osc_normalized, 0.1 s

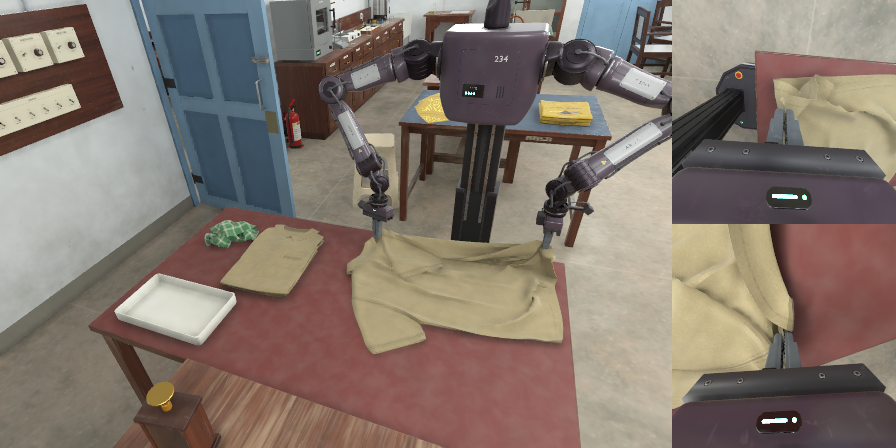R 262 -310 47, 18 0 -98, -31 -95 -6, 3. L 217 261 108, 0 0 -100, 100 3 0, 3. Base. Camera 1441 124 932, -74 -38 -55, -41 91 -7

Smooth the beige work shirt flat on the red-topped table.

[0.000, 0.000, 0.000, 0.000, 0.000, 0.000, 1.00, -0.050, 0.001, -0.015, 0.000, 0.000, 0.000, 1.00, 0.000, 0.000, 0.000]
